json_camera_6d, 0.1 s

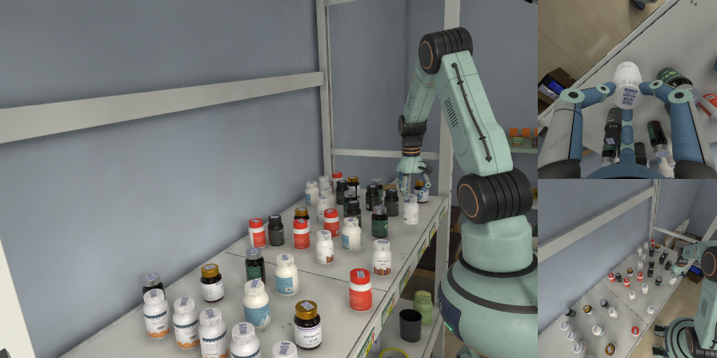R 497 61 1358, 9 96 27, -98 3 21, 37, tips 0 -26 146, 23 13 146, -23 13 146. Base. Camera 601, -8 -96 -27
{"arm": {"position": [0.497, 0.061, 1.358], "rotation": [-0.195, 0.280, -0.940, -0.977, 0.029, 0.211], "gripper": 0.037, "thumb": [0.000, -0.026, 0.146], "index": [0.023, 0.013, 0.146], "middle": [-0.023, 0.013, 0.146]}, "base": [0.000, 0.000, 0.000]}

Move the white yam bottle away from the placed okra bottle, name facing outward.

{"arm": {"position": [0.505, 0.057, 1.369], "rotation": [-0.514, 0.273, -0.814, -0.854, -0.068, 0.516], "gripper": 0.022, "thumb": [0.000, -0.012, 0.140], "index": [0.005, 0.001, 0.137], "middle": [-0.005, 0.002, 0.137]}, "base": [0.000, 0.000, 0.000]}
